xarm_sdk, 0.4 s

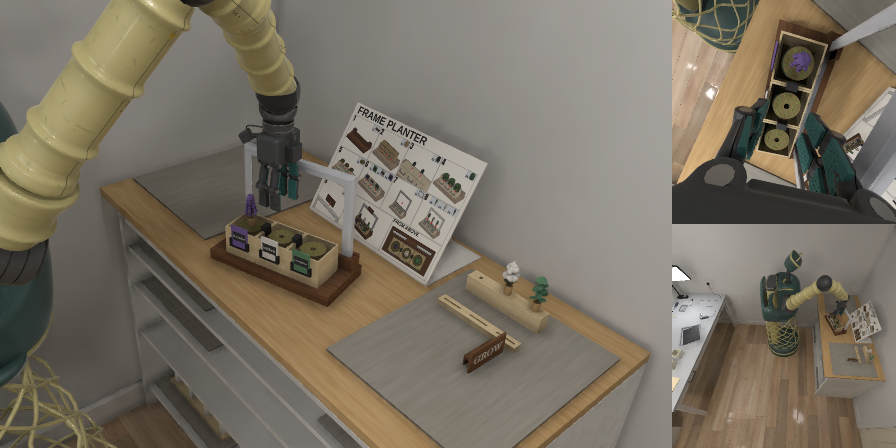R 633 -183 200, 0 0 -100, 96 28 0, 49. Base. Camera -118 -1201 915, 57 63 -53, 76 -65 4
arm.set_servo_cartesian([632.7, -183.0, 200.1, 179.8, 0.1, 106.0])
arm.set_gripper_position(376)
base.move(0.0, 0.0, 0.0)

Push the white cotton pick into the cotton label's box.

arm.set_servo_cartesian([659.2, -279.7, 194.2, 180.0, 0.7, 102.6])
arm.set_gripper_position(361)
base.move(-0.1, 0.0, 0.0)
